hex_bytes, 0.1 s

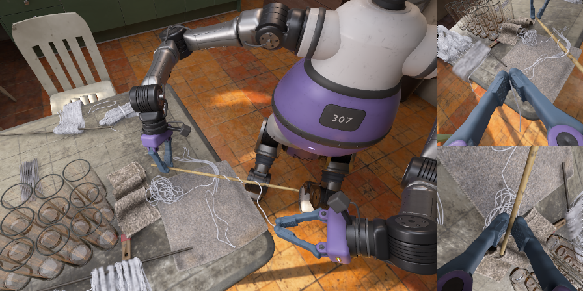R -142 614 385, 14 90 -40, -38 -33 -87, 5. L 139 491 165, -83 48 27, 31 0 95, 0. Camera 725, 2 80 60, 100 -2 0

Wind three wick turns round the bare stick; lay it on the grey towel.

800800800800800800FFF6E784D847800800800FFF
